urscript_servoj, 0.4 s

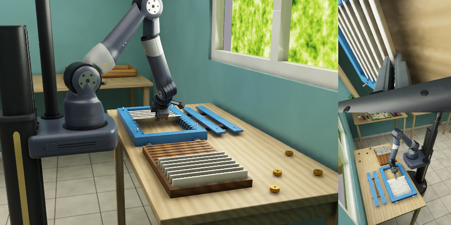R joints -14 51 110 85 44 -63, 396 243 20, 0 71 -70, -1 -70 -71, 5. Torso joints 524. Base. Camera 4 -1312 448, 27 93 -24, 96 -28 0
servoj([-0.2461, 0.8920, 1.9187, 1.4823, 0.7639, -1.0958])
rq_move(243)
set_torso([0.524])
set_base([0.000, 0.000, 0.0000])

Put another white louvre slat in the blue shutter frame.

servoj([-0.2835, 0.9336, 1.8981, 1.5399, 0.7495, -1.1250])
rq_move(255)
set_base([0.000, 0.000, -0.0005])
